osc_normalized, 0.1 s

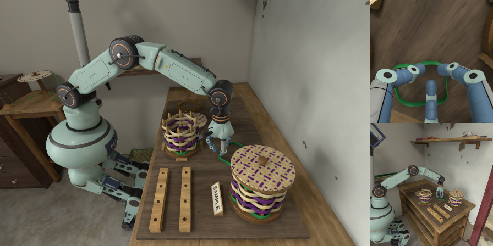R 590 -199 75, 1 0 -100, -13 99 0, 22, tips 0 -19 147, 16 10 146, -17 9 146. Base. Camera 509 -745 591, -8 82 -56, 100 3 -9

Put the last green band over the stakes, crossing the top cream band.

[0.001, 0.000, -0.013, 0.000, 0.000, 0.000, 0.69, 0.000, 0.000, 0.000, 0.000, 0.000, 0.000, 0.000, 0.000, 0.000, 0.000, 0.000, 0.000]
